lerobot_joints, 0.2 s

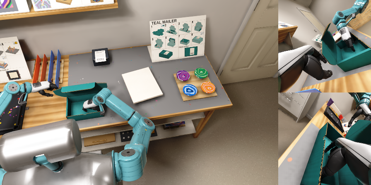R joints 57 23 -49 92 62 -72 -27, 534 -45 817, 8 -1 -100, 28 96 1, 47, tips 15 3 124, 15 88 125, 7 43 74. L joints 79 41 -62 73 113 -55 -53, 630 155 935, 14 -34 -93, -35 86 -37, 18, tips 15 -23 124, 16 -70 125, 7 -44 74. Torso joints 233. Base. Camera -115 -246 1887, 57 -9 -82, -16 -99 0
{"right_j1.pos": 57.4, "right_j2.pos": 22.5, "right_j3.pos": -49.3, "right_j4.pos": 92.1, "right_j5.pos": 61.8, "right_j6.pos": -71.6, "right_j7.pos": -27.2, "right_grip.pos": 49, "right_thumb_x.pos": 15.1, "right_thumb_y.pos": 3.2, "right_thumb_z.pos": 123.8, "right_index_x.pos": 14.9, "right_index_y.pos": 87.8, "right_index_z.pos": 125.3, "right_middle_x.pos": 6.6, "right_middle_y.pos": 43.5, "right_middle_z.pos": 74.1, "left_j1.pos": 79.3, "left_j2.pos": 40.8, "left_j3.pos": -62.3, "left_j4.pos": 72.9, "left_j5.pos": 113.3, "left_j6.pos": -54.9, "left_j7.pos": -52.7, "left_grip.pos": 19, "left_thumb_x.pos": 15.3, "left_thumb_y.pos": -23.4, "left_thumb_z.pos": 124.2, "left_index_x.pos": 15.5, "left_index_y.pos": -69.9, "left_index_z.pos": 125.4, "left_middle_x.pos": 6.7, "left_middle_y.pos": -43.5, "left_middle_z.pos": 73.9, "t1.pos": 233.3, "forward.pos": 0.0, "left.pos": 0.0, "turn_left.pos": 0.0}

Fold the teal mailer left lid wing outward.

{"right_j1.pos": 56.5, "right_j2.pos": 22.6, "right_j3.pos": -49.5, "right_j4.pos": 91.1, "right_j5.pos": 61.6, "right_j6.pos": -70.6, "right_j7.pos": -28.2, "right_grip.pos": 34, "right_thumb_x.pos": 15.1, "right_thumb_y.pos": 8.2, "right_thumb_z.pos": 124.8, "right_index_x.pos": 15.1, "right_index_y.pos": 88.5, "right_index_z.pos": 125.5, "right_middle_x.pos": 6.6, "right_middle_y.pos": 43.5, "right_middle_z.pos": 73.9, "left_j1.pos": 76.5, "left_j2.pos": 43.6, "left_j3.pos": -61.2, "left_j4.pos": 77.9, "left_j5.pos": 113.7, "left_j6.pos": -52.4, "left_j7.pos": -52.3, "left_grip.pos": 19, "left_thumb_x.pos": 14.7, "left_thumb_y.pos": -23.7, "left_thumb_z.pos": 124.2, "left_index_x.pos": 15.5, "left_index_y.pos": -70.0, "left_index_z.pos": 125.0, "left_middle_x.pos": 6.6, "left_middle_y.pos": -43.5, "left_middle_z.pos": 74.0, "t1.pos": 232.5, "forward.pos": 0.1, "left.pos": 0.0, "turn_left.pos": 0.0}
